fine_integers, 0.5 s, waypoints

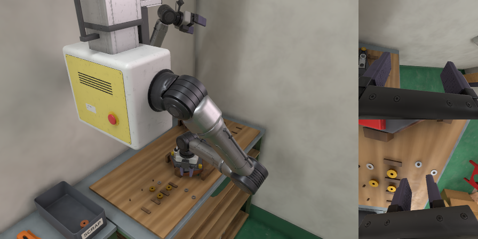R 253 -85 127, 0 0 -100, 41 -91 0, 30. L 624 128 690, 82 -42 -39, -20 -85 49, 94. Base. Camera -518 -653 972, 68 53 -51, 61 -79 -1
25299,-8545,12685,-30714,-6580,54,3019,62368,12815,69049,22364,993,12929,9400,0,0,0

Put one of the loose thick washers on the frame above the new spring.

23632,-9319,4085,-30132,-8944,36,3019,62380,12830,69067,22365,995,12938,9400,1,-2,0
